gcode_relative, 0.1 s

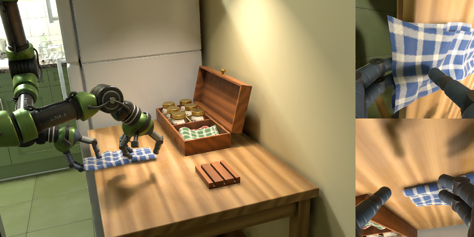R 423 -74 76, 11 41 -91, -96 26 0, 63, tips 0 -41 146, 12 39 147, -12 40 147. L 268 63 14, 59 0 -81, 81 -1 59, 37, tips 0 27 145, 12 -28 146, -12 -27 146. Base. Camera 263 -1073 522, 26 91 -33, 95 -29 -7

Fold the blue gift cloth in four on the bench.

T1 G91 G1 X0.0 Y0.0 Z0.0 A0.0 B0.0 C0.0 S63.7
T2 G91 G1 X0.1 Y0.0 Z1.7 A0.0 B0.0 C0.0 S29.4
T2 M100 (thumb) 0.0 3.0 2.4
T2 M100 (index) 0.0 -2.3 1.5
T2 M100 (middle) 0.0 -1.6 1.6
